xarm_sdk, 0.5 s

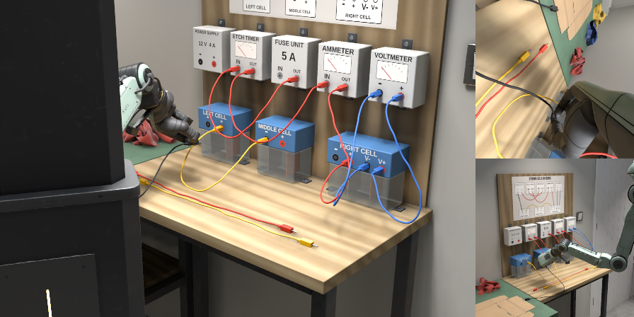R 539 -355 105, -8 -79 -60, 95 12 -28, 0, tips 18 44 128, 24 69 131, 8 54 75, -14 52 67. Base. Camera -955 -41 592, 91 -26 -33, -27 -96 0
arm.set_servo_cartesian([539.3, -355.4, 105.2, -155.0, 48.4, 116.3])
arm.set_gripper_position(0)
arm.move_thumb(18.3, 43.6, 128.1)
arm.move_index(24.2, 68.8, 131.4)
arm.move_middle(8.3, 53.7, 75.1)
arm.move_ring(-13.7, 51.6, 67.4)
base.move(0.0, 0.0, 0.0)

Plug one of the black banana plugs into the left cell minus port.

arm.set_servo_cartesian([655.3, -374.1, 100.7, -150.0, 43.6, 141.2])
arm.set_gripper_position(2)
arm.move_thumb(20.2, 59.5, 120.1)
arm.move_index(29.0, 49.8, 118.5)
arm.move_middle(8.3, 53.2, 75.7)
arm.move_ring(-13.7, 50.8, 67.9)
base.move(0.1, 0.0, 0.0)
